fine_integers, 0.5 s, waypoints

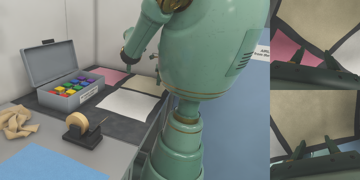R 261 -110 43, 0 0 -100, 31 -95 0, 59. L 433 -1 83, 0 1 -100, -76 65 1, 59. Base. Camera -351 743 455, 63 -66 -42, -69 -72 9
26120,-10968,4325,31009,4978,-59,5939,43262,-124,8292,-13219,28468,135,5925,0,0,0

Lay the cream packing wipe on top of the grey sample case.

26046,-11999,3937,30859,6047,-62,5938,42864,-5301,4728,-6684,30629,8,5925,40,2,0
